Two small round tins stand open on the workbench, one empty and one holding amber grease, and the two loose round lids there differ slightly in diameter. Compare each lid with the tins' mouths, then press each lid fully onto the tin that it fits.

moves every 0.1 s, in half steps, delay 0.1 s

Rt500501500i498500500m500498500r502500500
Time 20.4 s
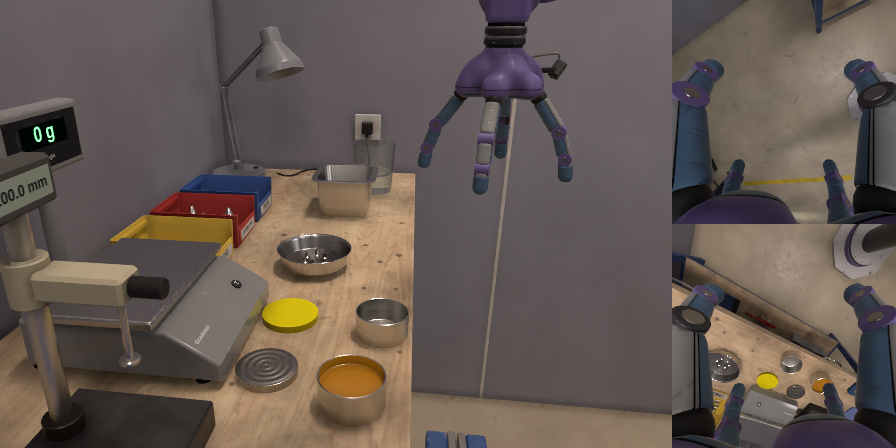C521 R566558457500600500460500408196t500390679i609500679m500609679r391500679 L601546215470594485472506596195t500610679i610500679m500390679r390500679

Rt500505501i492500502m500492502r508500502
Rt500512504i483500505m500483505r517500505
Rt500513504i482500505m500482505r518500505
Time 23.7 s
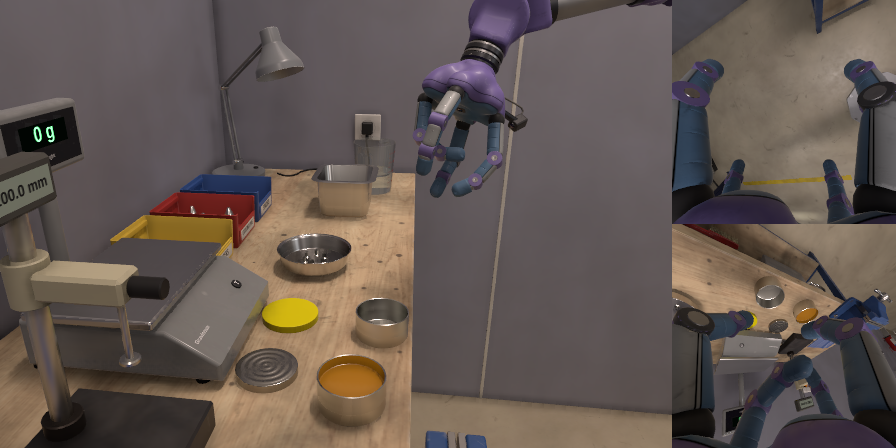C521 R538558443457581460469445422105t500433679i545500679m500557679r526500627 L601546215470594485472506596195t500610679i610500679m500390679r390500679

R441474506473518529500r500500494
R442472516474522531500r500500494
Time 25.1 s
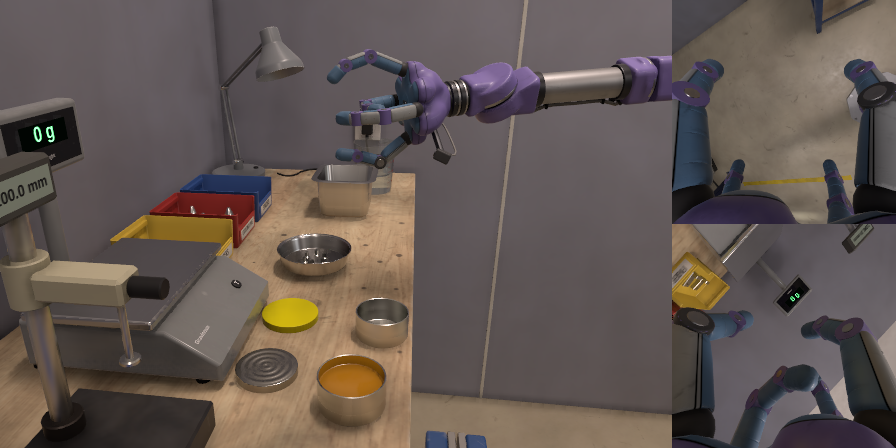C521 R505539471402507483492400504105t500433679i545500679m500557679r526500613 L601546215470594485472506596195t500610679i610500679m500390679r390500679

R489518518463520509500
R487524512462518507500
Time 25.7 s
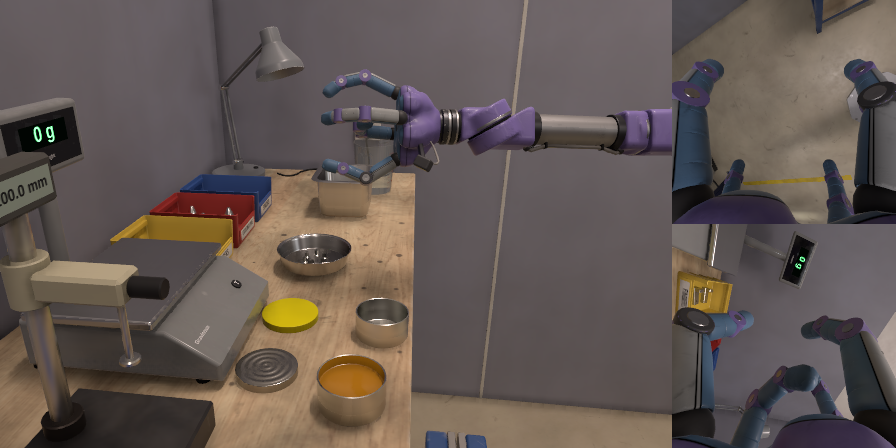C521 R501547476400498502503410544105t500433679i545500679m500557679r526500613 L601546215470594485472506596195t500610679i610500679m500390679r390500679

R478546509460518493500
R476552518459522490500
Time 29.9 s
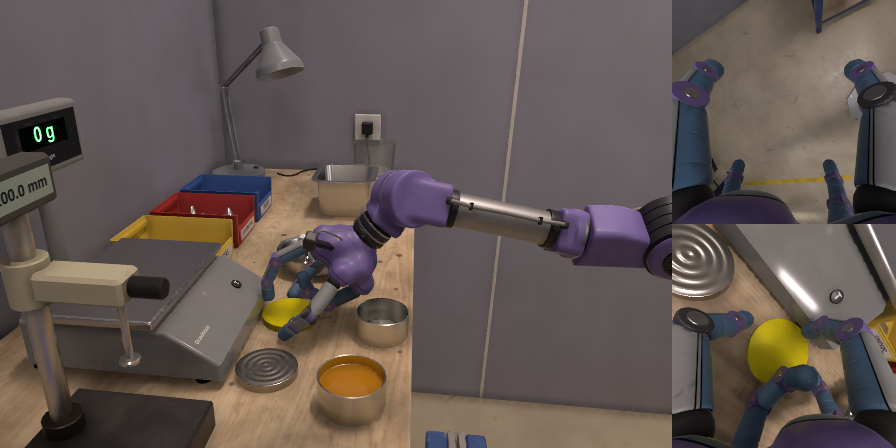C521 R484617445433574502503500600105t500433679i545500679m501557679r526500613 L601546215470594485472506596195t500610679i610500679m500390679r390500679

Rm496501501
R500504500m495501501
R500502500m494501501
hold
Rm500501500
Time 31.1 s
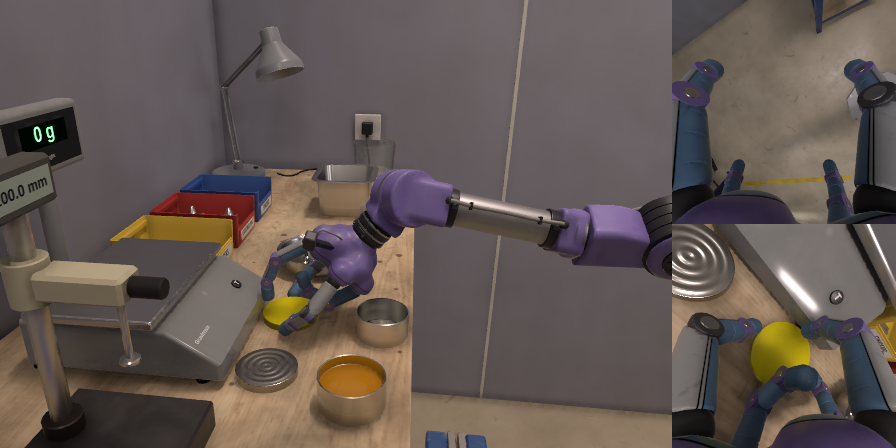C521 R484617445433574502503500600092t500447679i545500679m500559678r526500613 L601546215470594485472506596195t500610679i610500679m500390679r390500679

Rm500497501
Rm499495502
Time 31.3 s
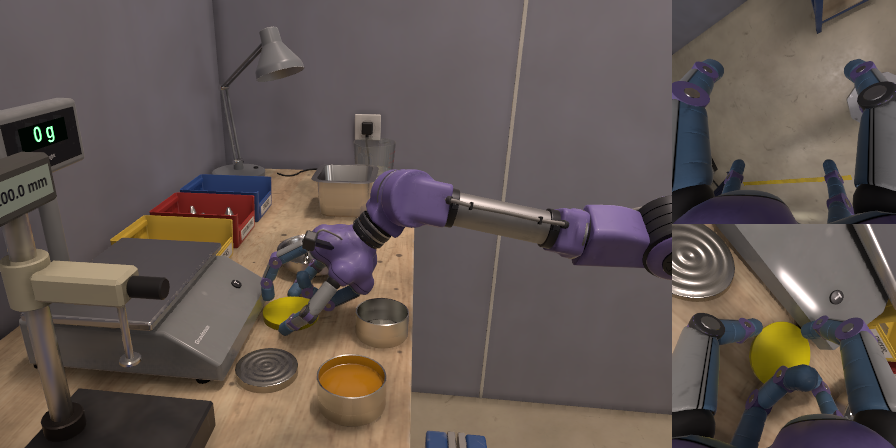C521 R484617445433574502503500600092t500447679i545500679m500559679r526500613 L601546215470594485472506596195t500610679i610500679m500390679r390500679

Rm499494501
Rm498494500
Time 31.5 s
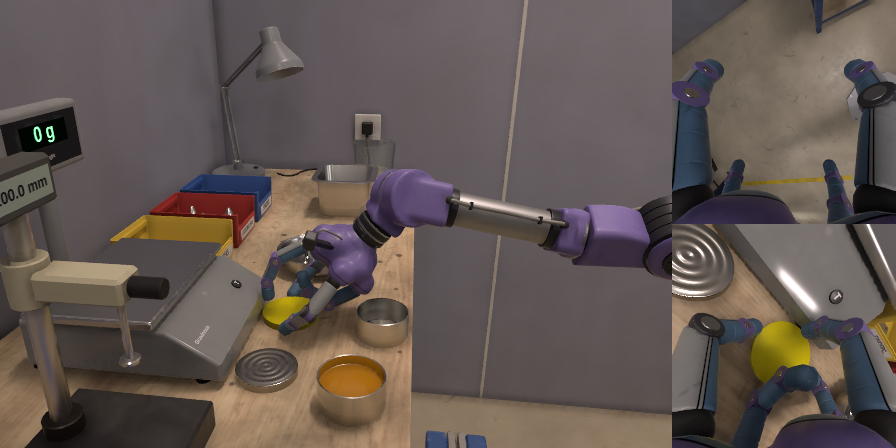C521 R484617445433574502503500600091t500447679i545500679m501558680r526500613 L601546215470594485472506596195t500610679i610500679m500390679r390500679

Rm497494498
Rm497495498
Rm496498498
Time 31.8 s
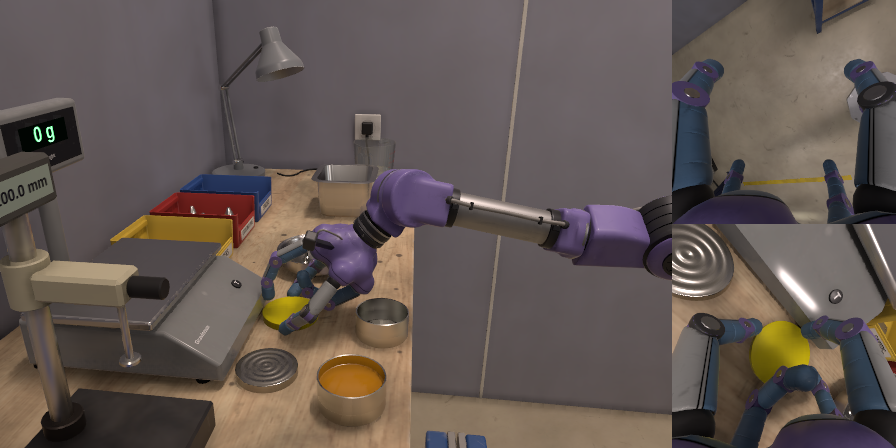C521 R484617445433574503503500600091t500447679i545500679m501557680r526500613 L601546215470594485472506596195t500610679i610500679m500390679r390500679

Rm496498498
Rm497498498
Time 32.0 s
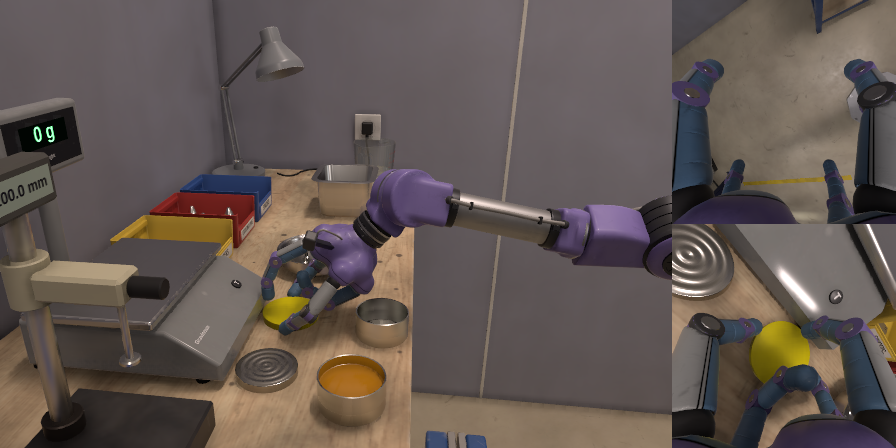C521 R484617445433574502503500600091t500447679i545500679m500557679r526500613 L601546215470594485472506596195t500610679i610500679m500390679r390500679

hold
R500502500m499497499
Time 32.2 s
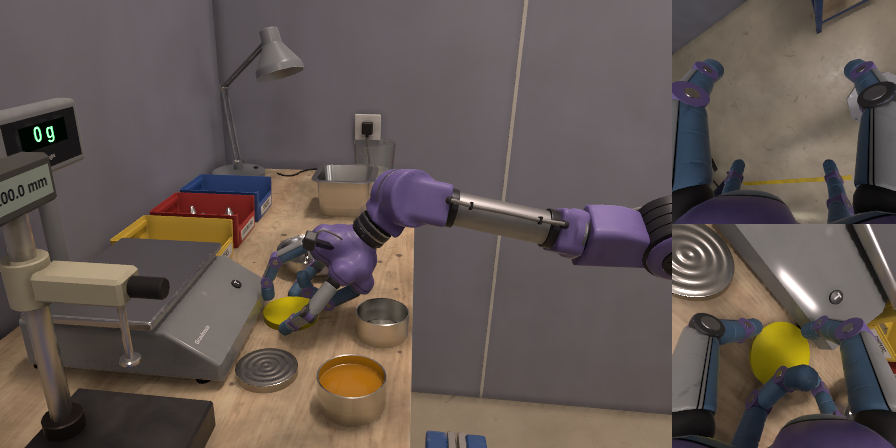C521 R484617445433574502503500600091t500447679i545500679m499558678r526500613 L601546215470594485472506596195t500610679i610500679m500390679r390500679

Rm500496500
R500500500m501496501
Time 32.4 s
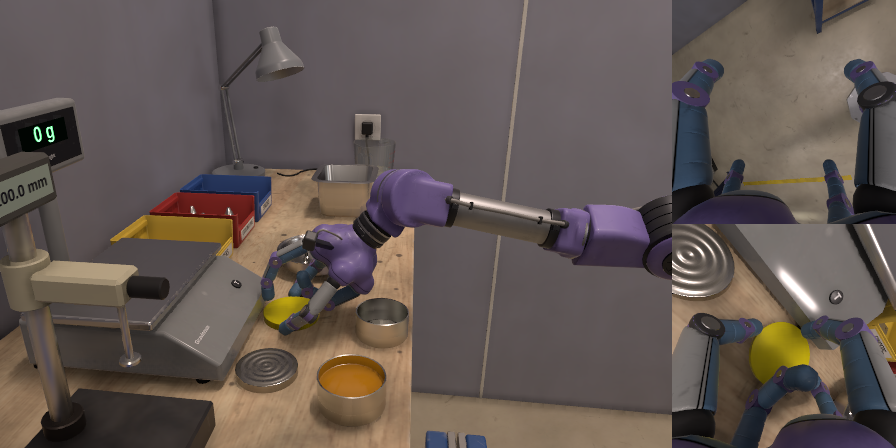C521 R484617445433574502503500600091t500448679i545500679m499558678r526500613 L601546215470594485472506596195t500610679i610500679m500390679r390500679

R500498500m503495502
R500496500m503494502
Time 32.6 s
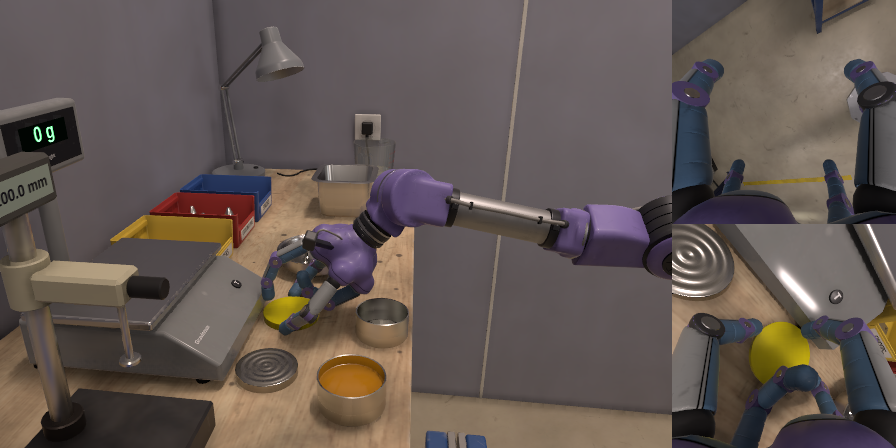C521 R484617445433574502503500600091t500447679i545500679m500558679r526500613 L601546215470594485472506596195t500610679i610500679m500390679r390500679

R500492500
R500486500t500503499
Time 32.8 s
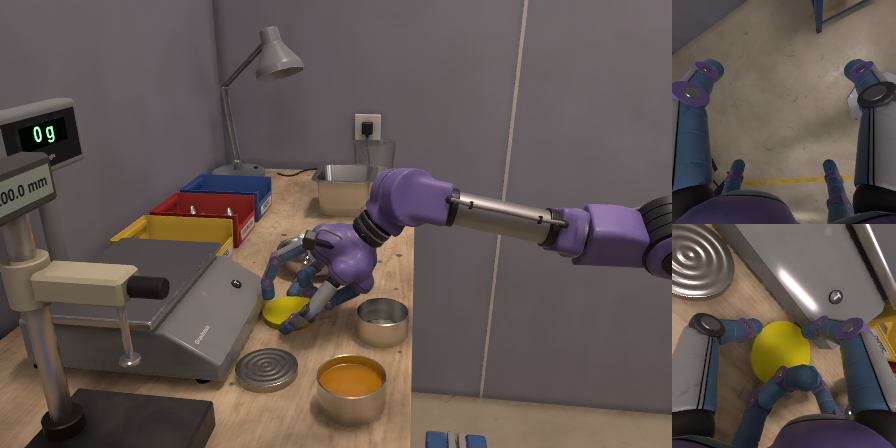C521 R484616445433574502503500600091t500447679i545500679m502557681r526500613 L601546215470594485472506596195t500610679i610500679m500390679r390500679

R500480500m499495498
R500474500m497499498
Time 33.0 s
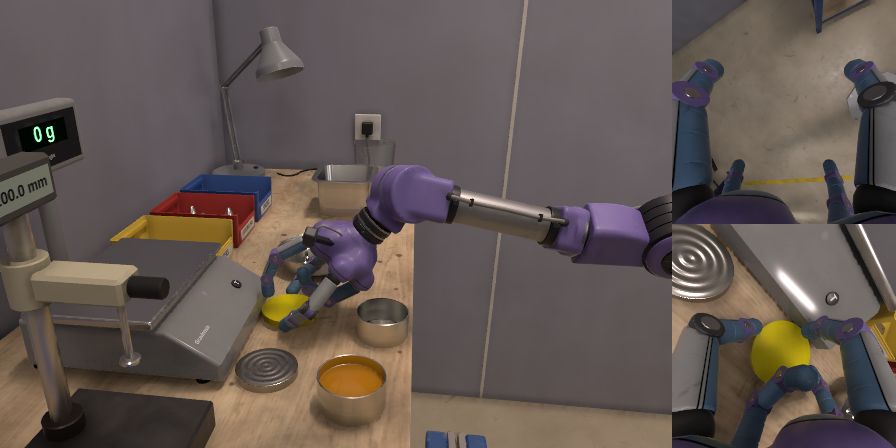C521 R485615445433574502503500600091t500447679i545500679m502557681r526500613 L601546215470594485472506596195t500610679i610500679m500390679r390500679

R500462500m495502498
R500452500
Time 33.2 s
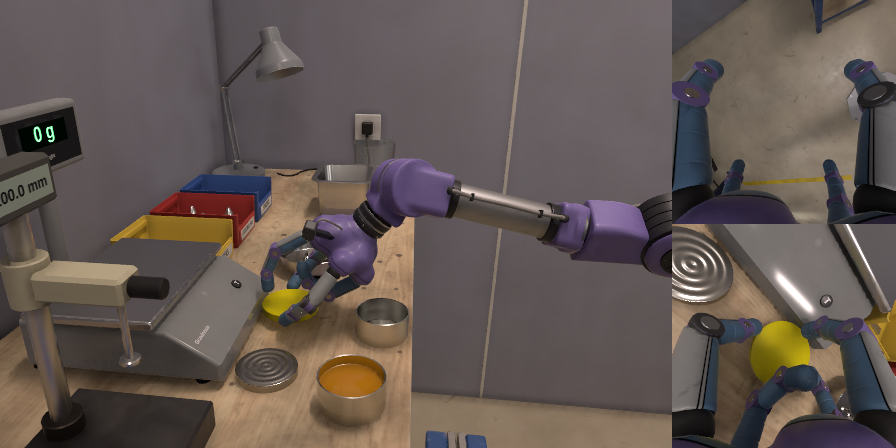C521 R485612445433574502503500600091t500447679i545500679m500558680r526500613 L601546215470594485472506596195t500610679i610500679m500390679r390500679

R500452500
R500460500t500505499m505495499
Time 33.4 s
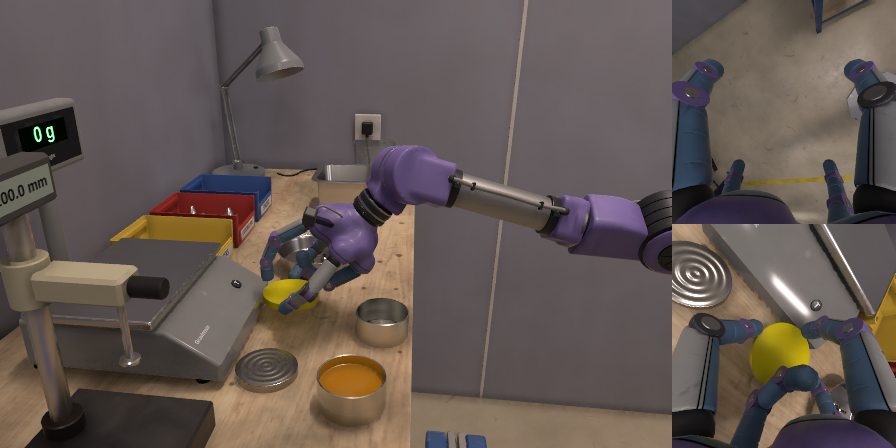C521 R485606445433574502503500600092t500449679i545500679m497560679r526500613 L601546215470594485472506596195t500610679i610500679m500390679r390500679

R500478500t500508499m508493499
Rt500510499m509490499
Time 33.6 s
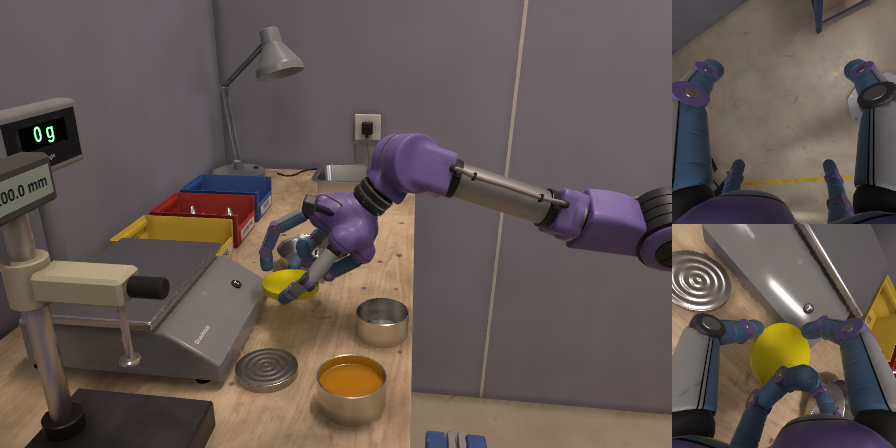C521 R485602445433574502503500600091t500450679i545500679m500560679r526500613 L601546215470594485472506596195t500610679i610500679m500390679r390500679

Rm505488498
Rm499486498
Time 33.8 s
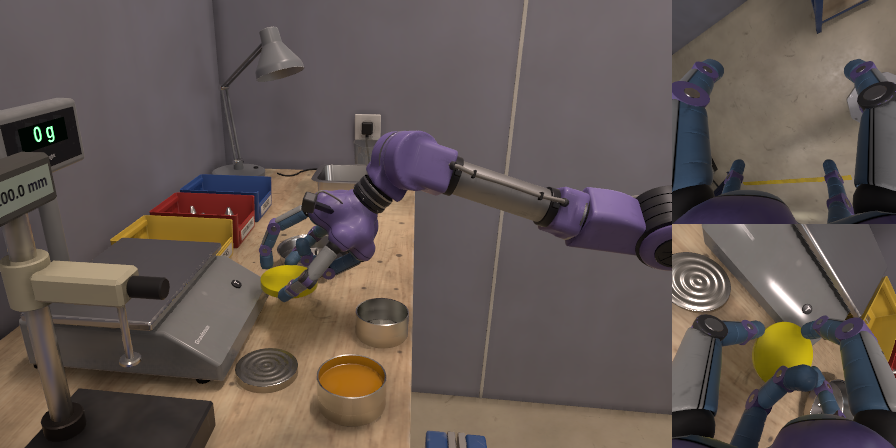C521 R485602445433574502503500600089t500452679i545500679m506561679r526500613 L601546215470594485472506596195t500610679i610500679m500390679r390500679

R501500498m492486498
R507496489
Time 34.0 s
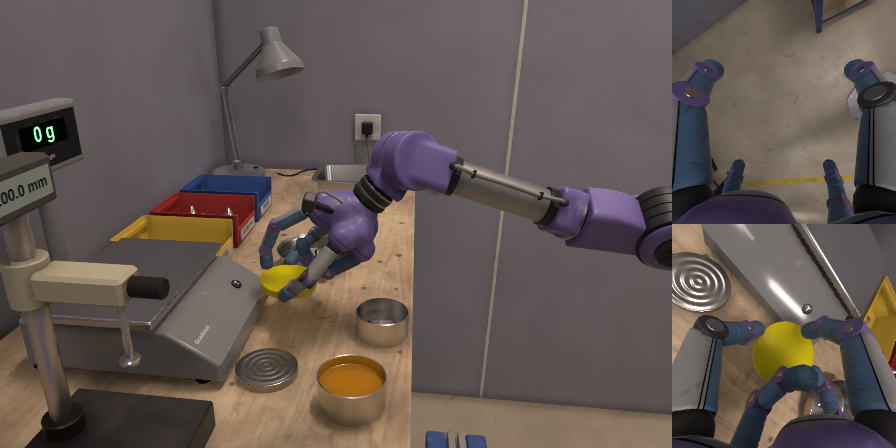C521 R485602445433574502503500600089t500451680i545500679m505560679r526500613 L601546215470594485472506596195t500610679i610500679m500390679r390500679

R516492476
R529486460500498500500
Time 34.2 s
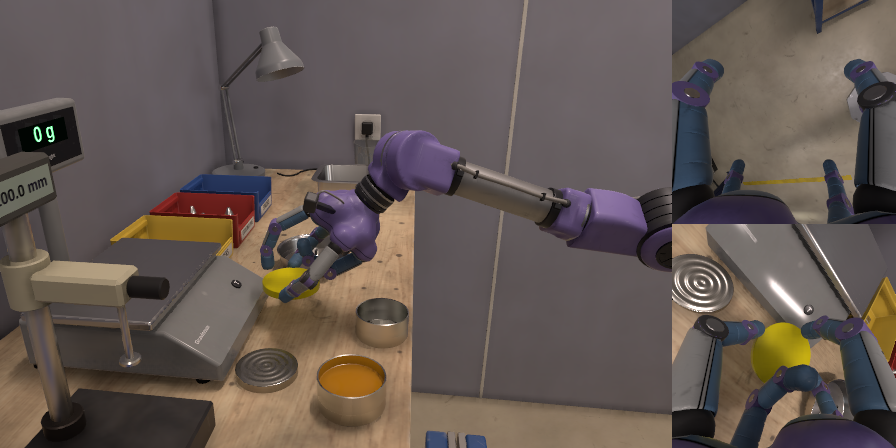C521 R486601444433574502503500600089t500451680i545500679m499560679r526500613 L601546215470594485472506596195t500610679i610500679m500390679r390500679

R540484446
R548486433499498498500
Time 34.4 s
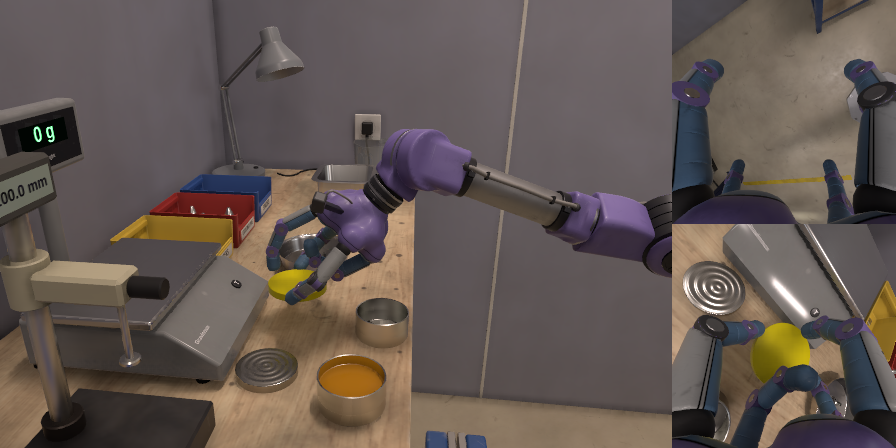C521 R489600439433574502503500600089t500451680i545500679m498560679r526500613 L601546215470594485472506596195t500610679i610500679m500390679r390500679

R554492425499496498500
R559500419
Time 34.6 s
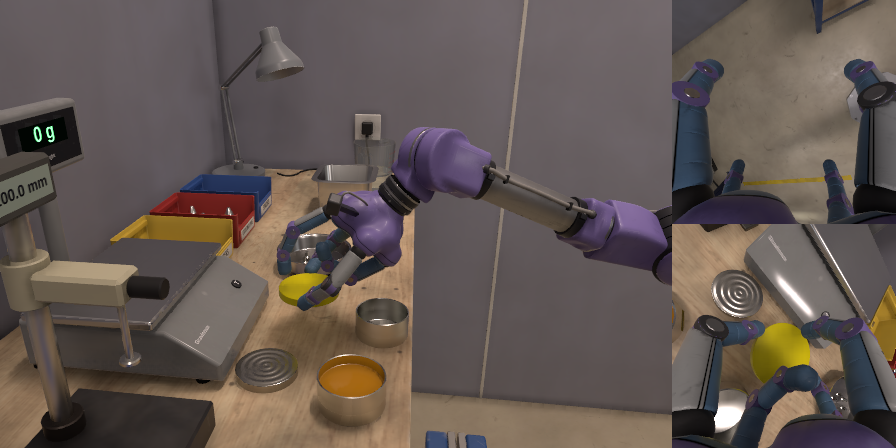C521 R495598431433574502502500600089t500451680i545500679m498560679r526500613 L601546215470594485472506596195t500610679i610500679m500390679r390500679

R559506419499496498500
R553508427
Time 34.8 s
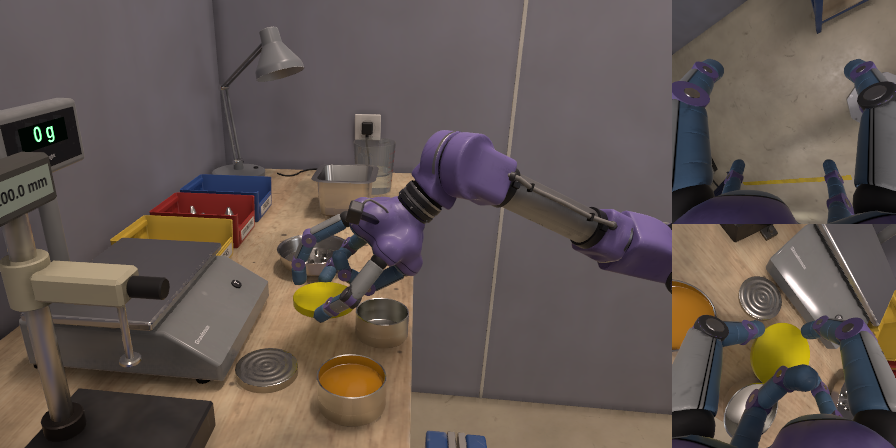C521 R501599422433574501501499600089t500451680i545500679m498560679r526500613 L601546215470594485472506596195t500610679i610500679m500390679r390500679

R545508436498496499500
R535508451
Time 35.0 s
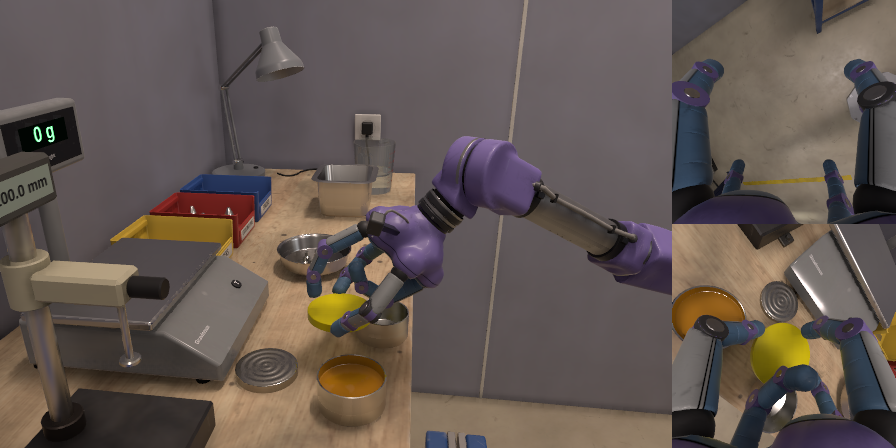C521 R507599415433574500500500600089t500451680i545500679m498560679r526500613 L601546215470594485472506596195t500610679i610500679m500390679r390500679

R525506465
R513502481
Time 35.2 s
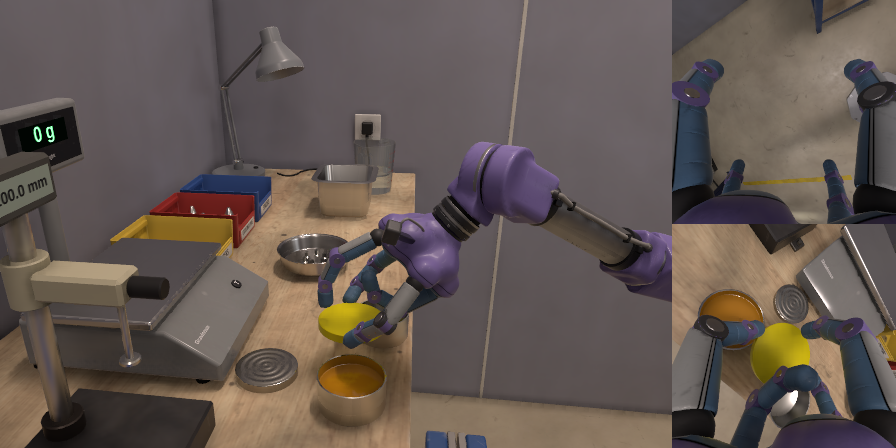C521 R510600410433574499499500600089t500451680i545500679m498560679r526500613 L601546215470594485472506596195t500610679i610500679m500390679r390500679

hold
R499500498
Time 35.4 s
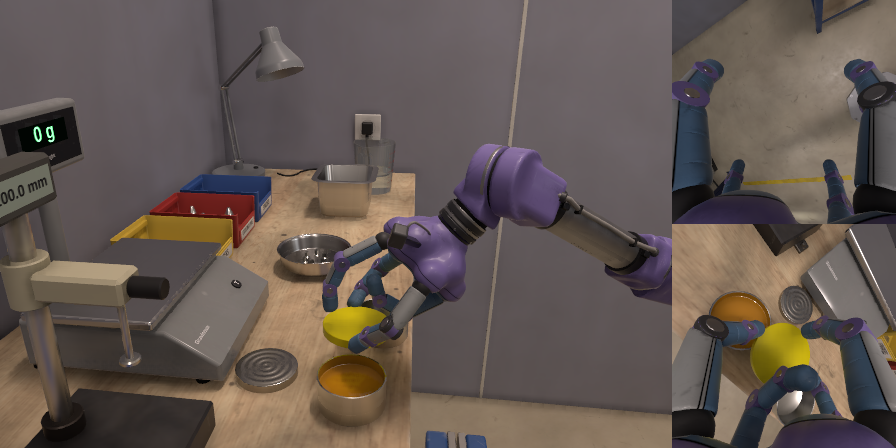C521 R511600408433574499499500600089t500451680i545500679m498560679r526500613 L601546215470594485472506596195t500610679i610500679m500390679r390500679

hold
R499500498
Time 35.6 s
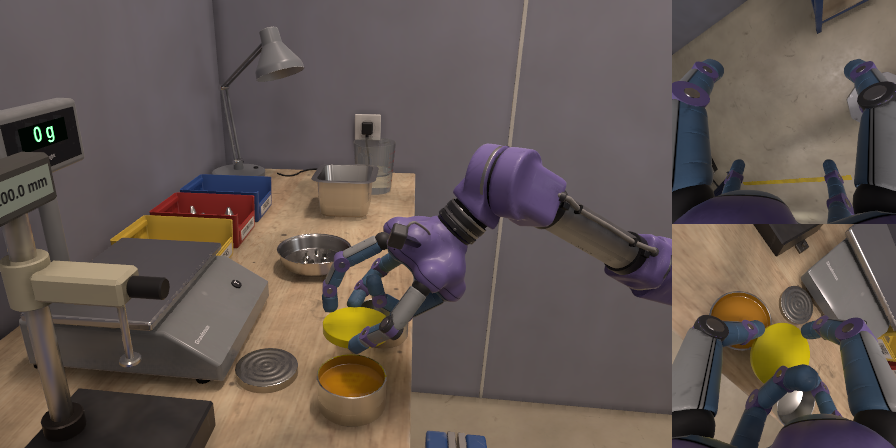C521 R511600408433574499499500600089t500451680i545500679m498560679r526500613 L601546215470594485472506596195t500610679i610500679m500390679r390500679

R498500488
R496502472501500498500
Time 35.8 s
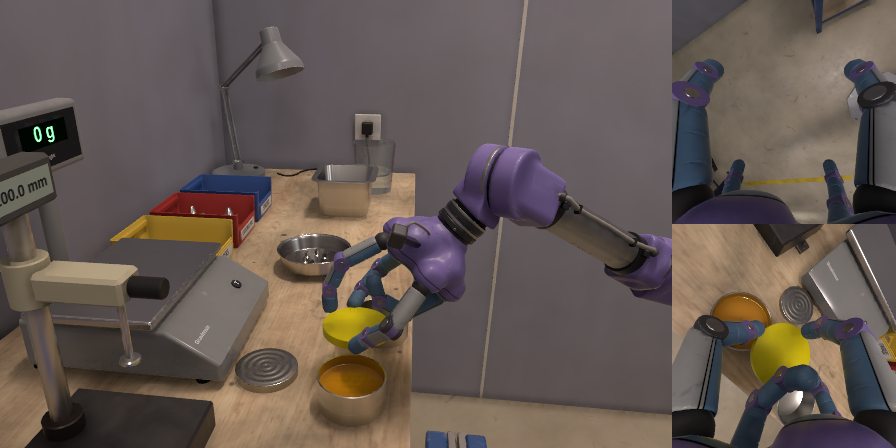C521 R511600408433574499499500600089t500451680i545500679m498560679r526500613 L601546215470594485472506596195t500610679i610500679m500390679r390500679

R493502456501500496500
R490502447501500496500
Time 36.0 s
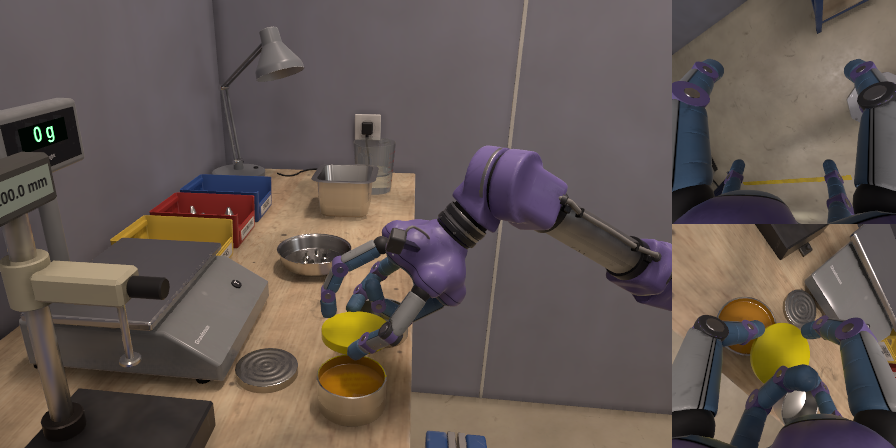C521 R510601404434575499499500600089t500451680i545500679m498560679r526500613 L601546215470594485472506596195t500610679i610500679m500390679r390500679

R491502444501500496500
R491502444501500496500
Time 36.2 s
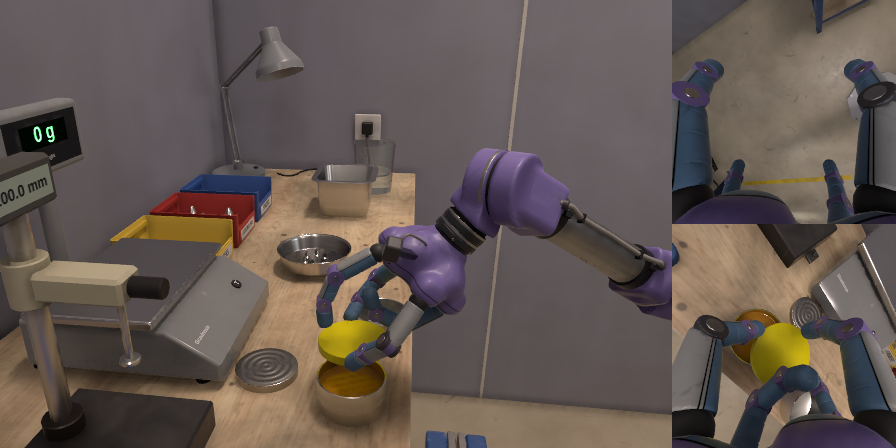C521 R509601398435576499499500600089t500451680i545500679m498560679r526500613 L601546215470594485472506596195t500610679i610500679m500390679r390500679

R493506456
R495512470499500498500
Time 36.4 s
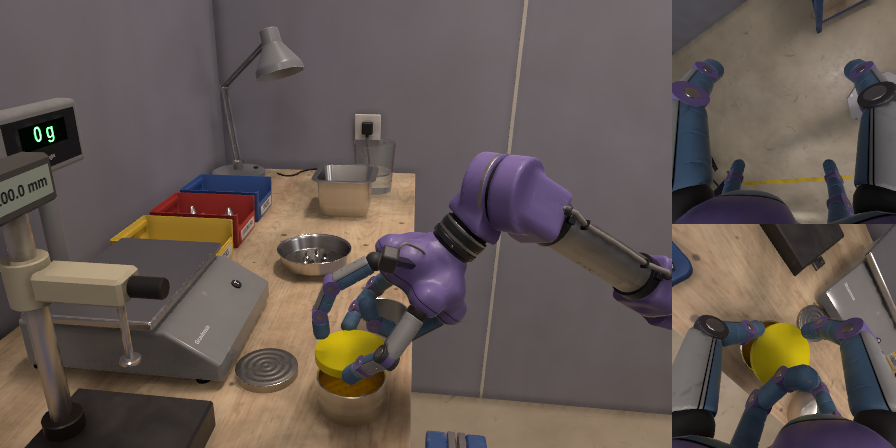C521 R508601393436577499499500600089t500451680i545500679m498560679r526500613 L601546215470594485472506596195t500610679i610500679m500390679r390500679

R497514484
R498510494
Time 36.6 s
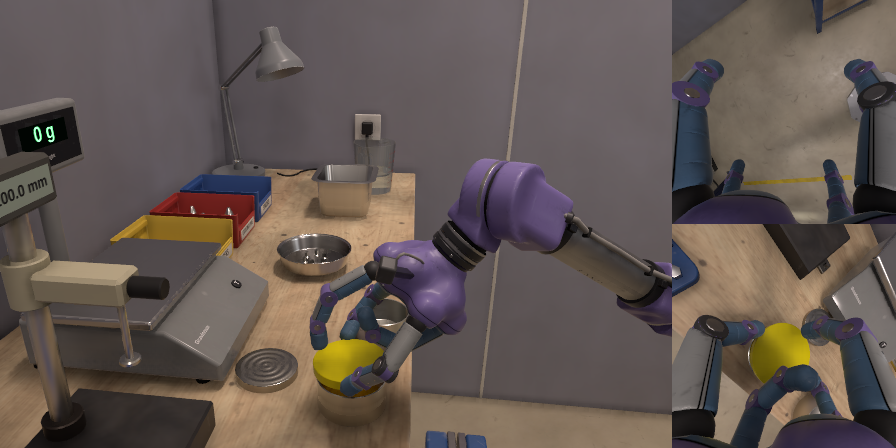C521 R508603390437578499499500600089t500451680i545500679m498560679r526500613 L601546215470594485472506596195t500610679i610500679m500390679r390500679

R500510500
R500508500
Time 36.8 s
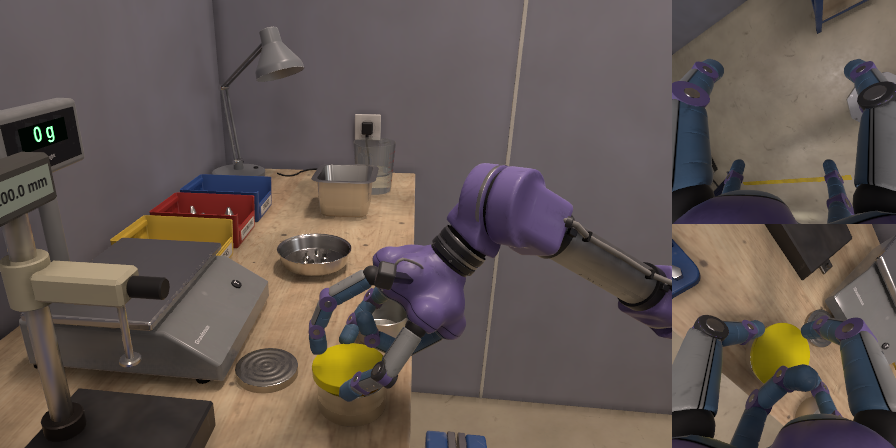C521 R508604390437578499499500600089t500451680i545500679m498560679r526500613 L601546215470594485472506596195t500610679i610500679m500390679r390500679

R500508500
R502506499
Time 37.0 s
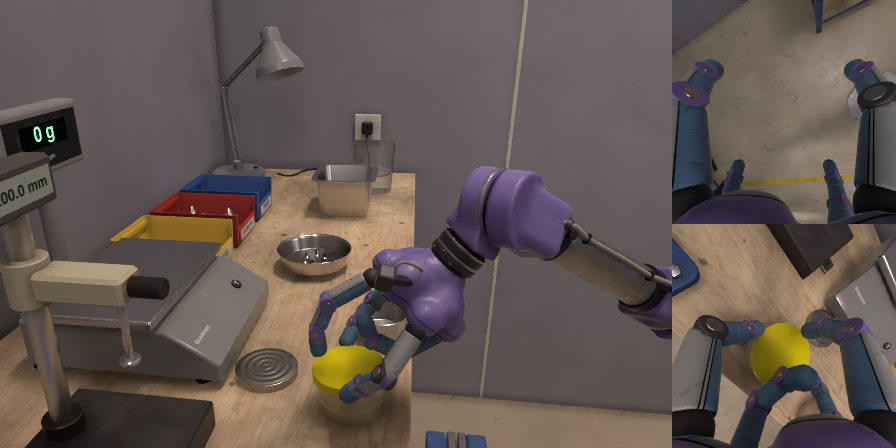C521 R508604390437577499499500600089t500451680i545500679m498560679r526500613 L601546215470594485472506596195t500610679i610500679m500390679r390500679

R502504501
R504502501
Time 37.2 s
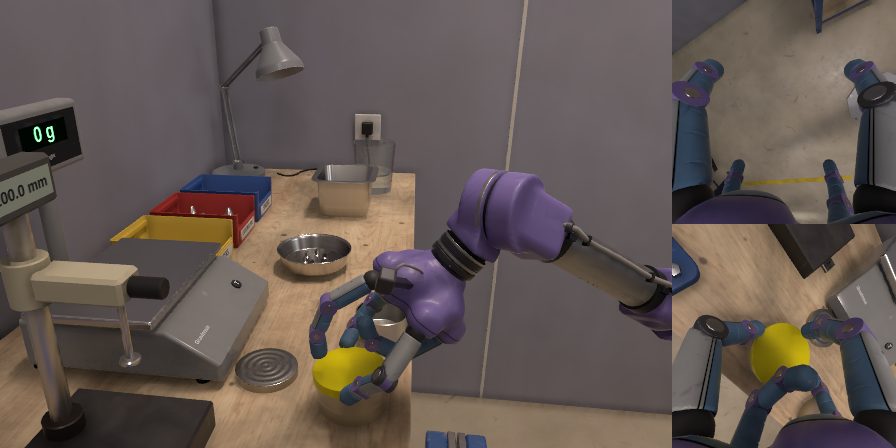C521 R508605390437578499499500600089t500451680i545500679m498560679r526500613 L601546215470594485472506596195t500610679i610500679m500390679r390500679

R504502501
R504502501
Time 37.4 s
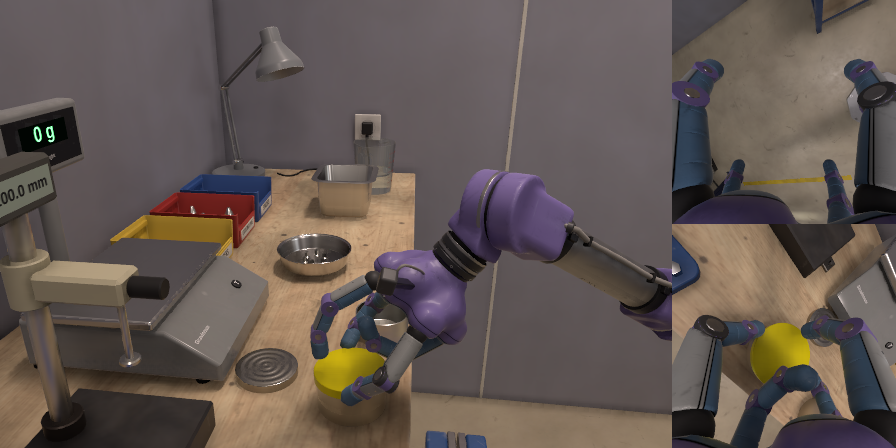C521 R509605390437578499499500600089t500451680i545500679m498560679r526500613 L601546215470594485472506596195t500610679i610500679m500390679r390500679

R502504499501500502500
R502506499500500506500
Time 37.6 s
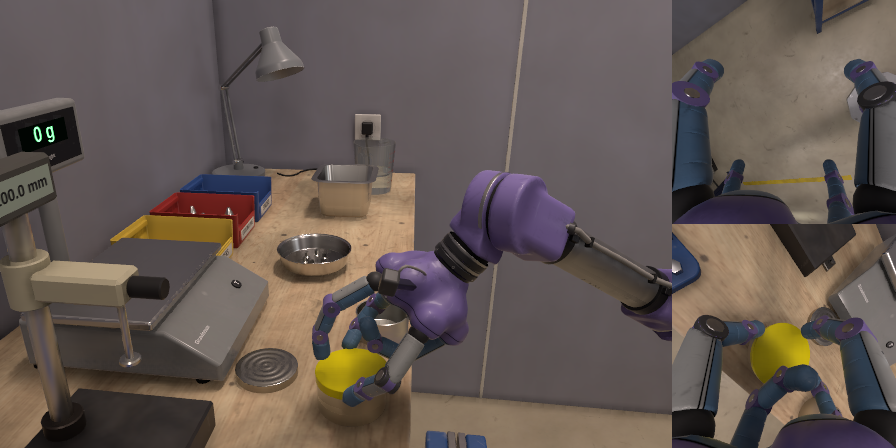C521 R509606390437577499499500600089t500451680i545500679m498560679r526500613 L601546215470594485472506596195t500610679i610500679m500390679r390500679

R500506500500500506500
R500506500500500506500
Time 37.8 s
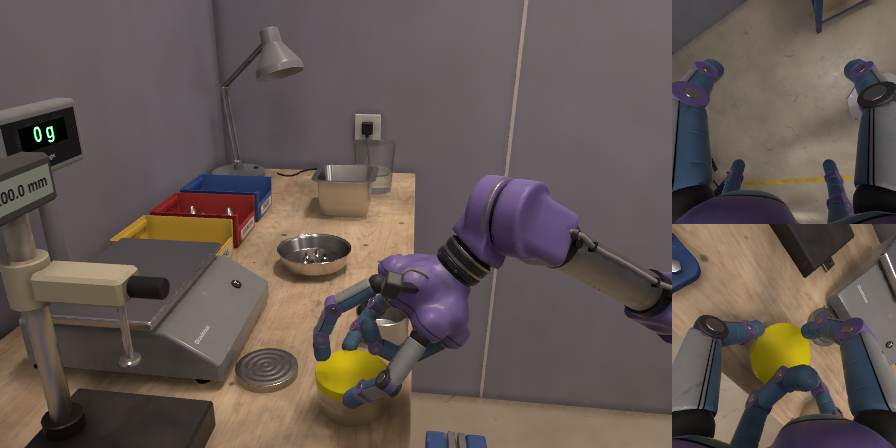C521 R509606390435576499499500600089t500451680i545500679m498560680r526500613 L601546215470594485472506596195t500610679i610500679m500390679r390500679

R500508500
R500506500501500502500
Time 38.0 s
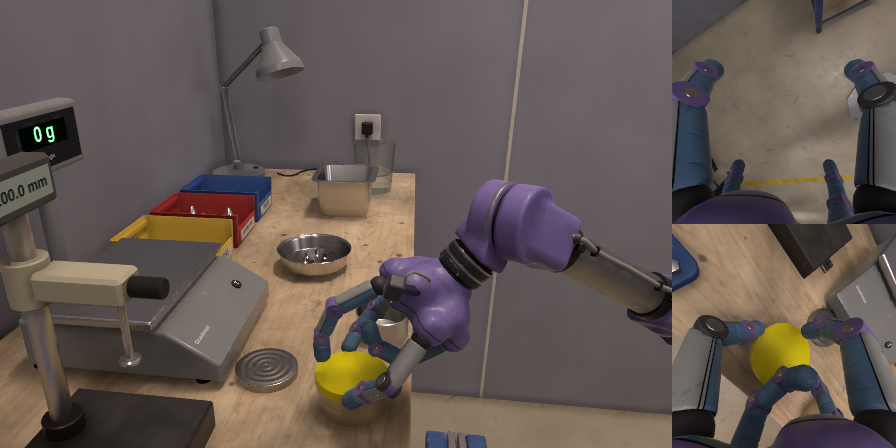C521 R509607390433575499499500600089t500451680i545500679m499560679r526500613 L601546215470594485472506596195t500610679i610500679m500390679r390500679

R500504500
hold
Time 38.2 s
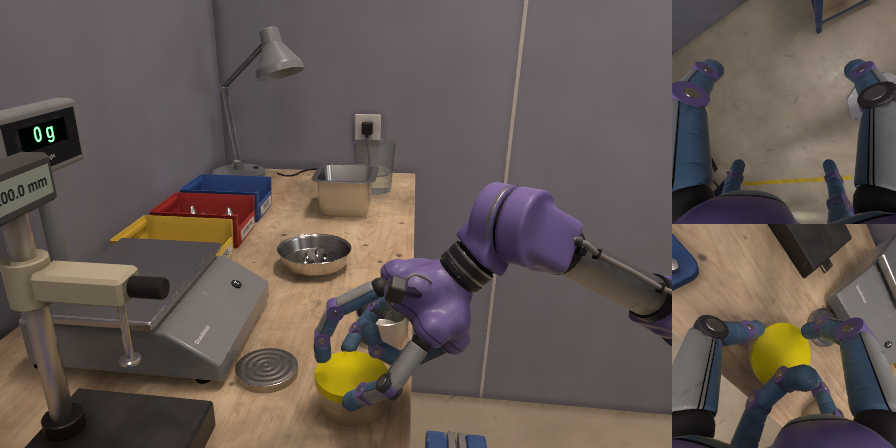C521 R509607390433574499499500600089t500451680i545500679m499560679r526500613 L601546215470594485472506596195t500610679i610500679m500390679r390500679

hold
Rt500484500i494500501m500512500
Rm500514501
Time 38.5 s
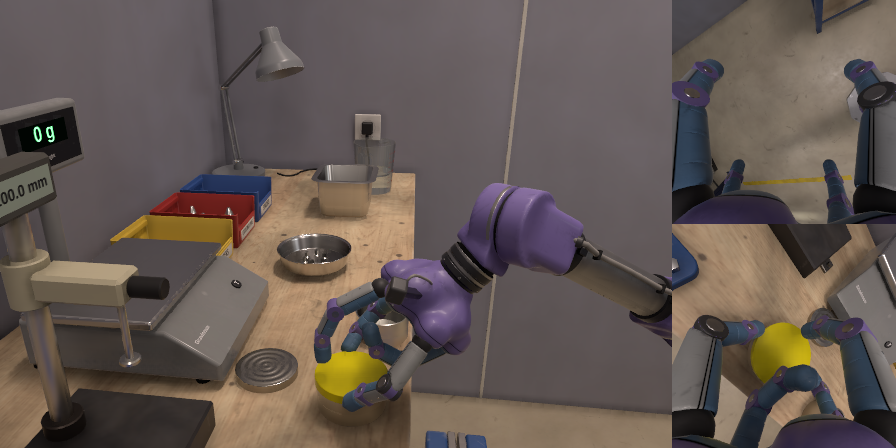C521 R509607390433574499499500600089t500451680i545500679m499560679r526500613 L601546215470594485472506596195t500610679i610500679m500390679r390500679

Rt500484499i494500501m499515501
Rt500490499i494500501m500508499
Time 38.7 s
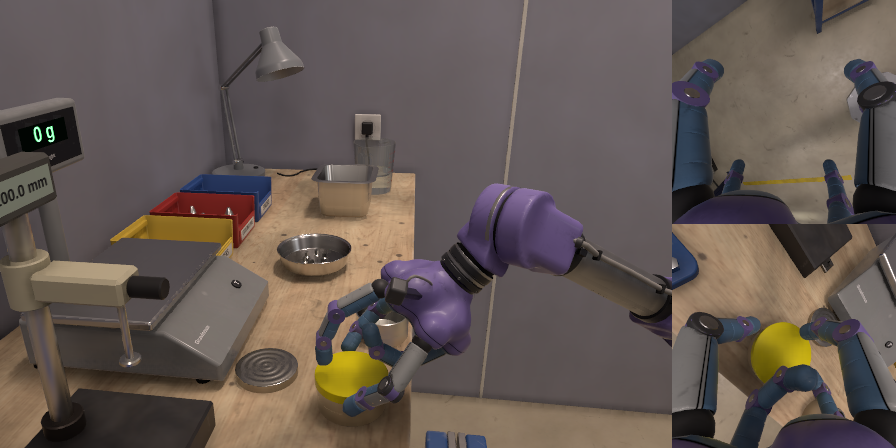C521 R509608390433574499499500600108t500440680i541500680m499567680r526500613 L601546215470594485472506596195t500610679i610500679m500390679r390500679

Rt500497499i494500501m500500499
Rt500501500i494500501m501496499
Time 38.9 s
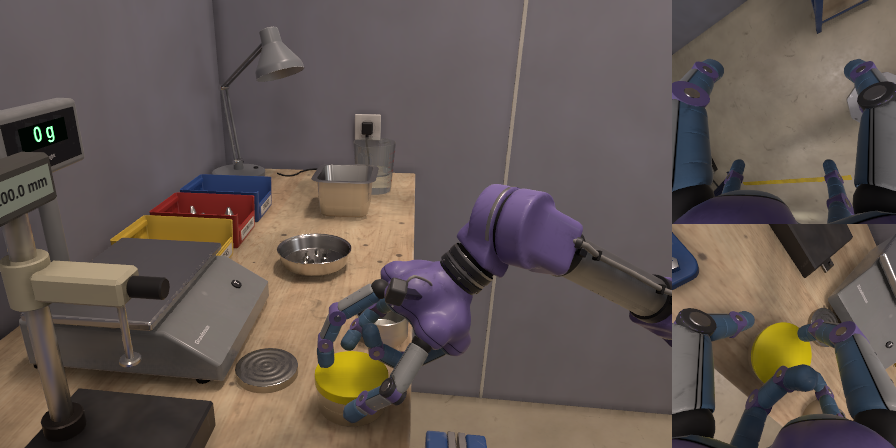C521 R509608390433574499499500600122t500433679i538500681m499574680r526500613 L601546215470594485472506596195t500610679i610500679m500390679r390500679

Rt500503500i492500500
Rt500503500i491500499
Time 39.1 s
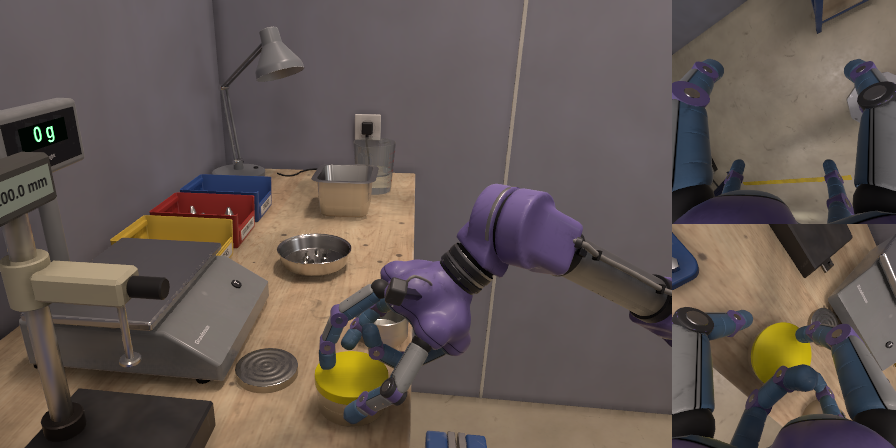C521 R509608390433574499499500600121t500432679i535500681m499572679r526500613 L601546215470594485472506596195t500610679i610500679m500390679r390500679

Ri490500498
Ri493500498
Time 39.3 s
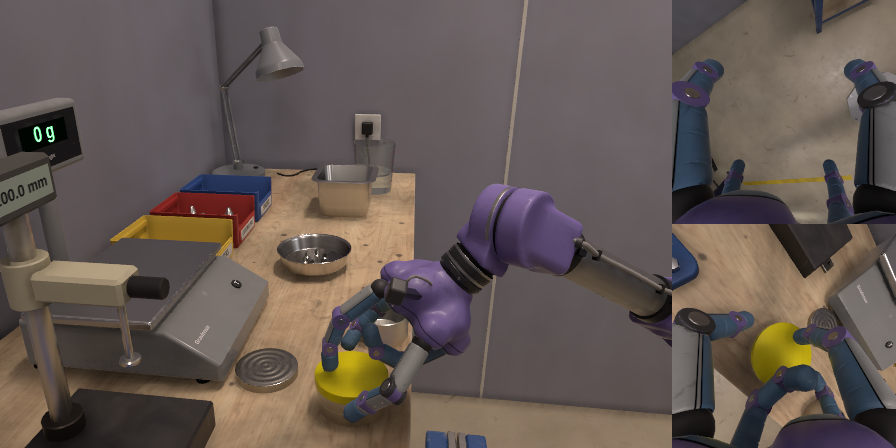C521 R509608390433574499499500600117t500434679i529500681m500570679r526500613 L601546215470594485472506596195t500610679i610500679m500390679r390500679

hold
hold
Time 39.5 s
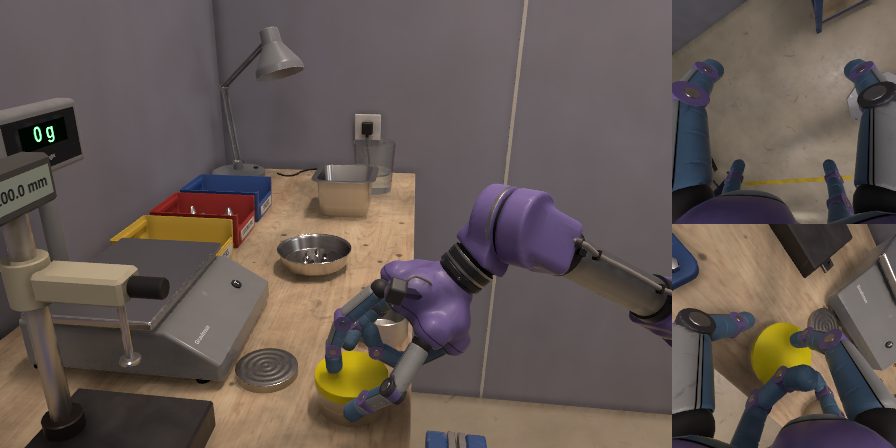C521 R509608390433574499499500600116t500435679i524500680m500570679r526500613 L601546215470594485472506596195t500610679i610500679m500390679r390500679

R507500502500500492500
R516498504500500485500
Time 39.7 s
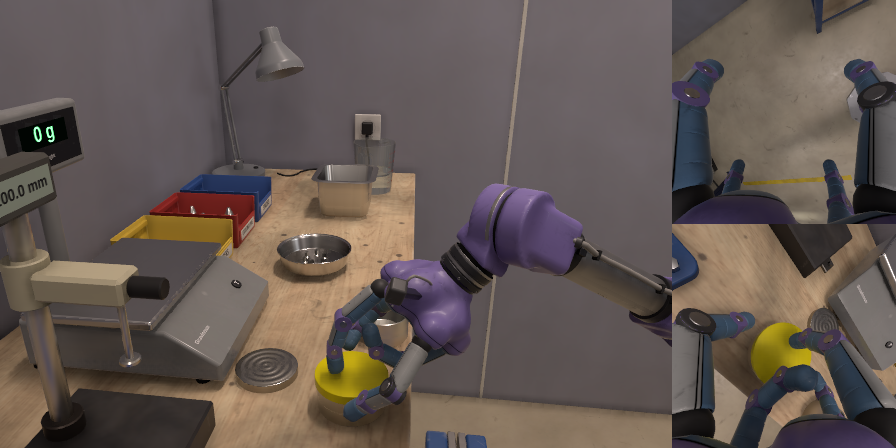C521 R509608390433574499499500600116t500435679i523500679m500570679r526500613 L601546215470594485472506596195t500610679i610500679m500390679r390500679

R520496504500500481500
R521498506500500481500
